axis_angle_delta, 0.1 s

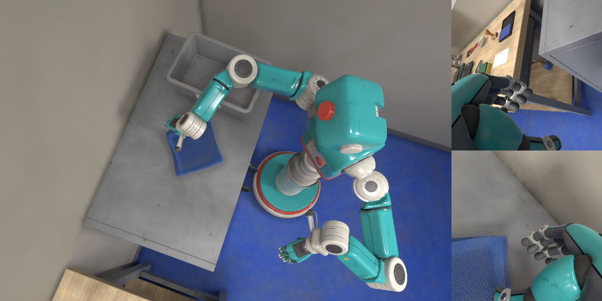R 450 -260 74, -1 6 -100, 53 -85 -5, 45, tips 10 4 82, 14 59 83, 3 59 83, -8 59 80, -18 58 72. L 301 200 151, -1 0 -100, -100 1 1, 43, tips 10 -4 82, 14 -58 83, 2 -57 83, -8 -58 80, -18 -59 72. Camera 439 87 1033, -11 -23 -97, -90 44 0

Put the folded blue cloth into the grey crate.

right position: -0.9 0.2 0.2; rotation: -0.07 0.04 -1.00 9.0; gripper: 5.0; thumb: 0.0 -0.3 0.0; index: 0.0 0.2 0.0; middle: 0.0 0.2 0.0; ring: 0.0 0.2 0.0; little: 0.0 0.4 -0.1
left position: 0.0 0.0 0.0; gripper: 4.3; thumb: 0.0 0.0 0.0; index: 0.0 0.0 0.0; middle: 0.0 0.1 0.0; ring: 0.0 0.0 0.0; little: 0.0 0.0 0.0
